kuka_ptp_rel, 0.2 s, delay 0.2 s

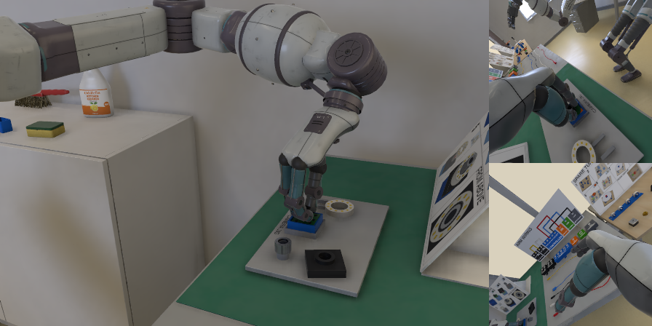R joints 82 29 -16 121 70 -86 94, 701 -41 281, -9 93 -36, 93 -5 -36, 119, tips 21 -14 152, 30 130 154, 6 130 155. L joints 99 101 -71 97 131 -81 -90, 477 634 54, 0 0 -100, -15 99 1, 7, tips 21 -43 153, 34 -69 155, 9 -71 155. Torso joints 290. Camera 942 123 406, -72 59 -37, 64 76 -4

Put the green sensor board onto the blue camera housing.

L: GRIP(8.5)
L: SET_thumb({thumb_x -0.6, thumb_y 5.7, thumb_z 1.0})
L: SET_index({index_x 0.6, index_y -4.1, index_z 1.0})
L: SET_middle({middle_x 0.0, middle_y -3.0, middle_z 0.5})
